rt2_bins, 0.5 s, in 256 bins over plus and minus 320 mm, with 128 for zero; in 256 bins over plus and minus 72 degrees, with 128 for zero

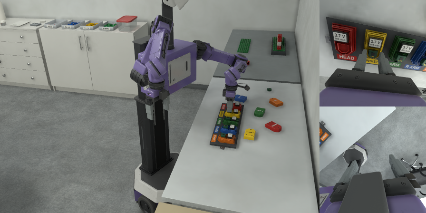R 372 -445 1069, 0 0 -100, 0 -100 0, 94. L 395 133 839, 0 0 -100, 42 -91 0, 35. Base. Camera 1239 -1333 1778, -61 63 -48, 74 67 -5

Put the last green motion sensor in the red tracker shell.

0 128 128 128 128 128 128 0 131 173 131 128 128 172 147 128 128 128
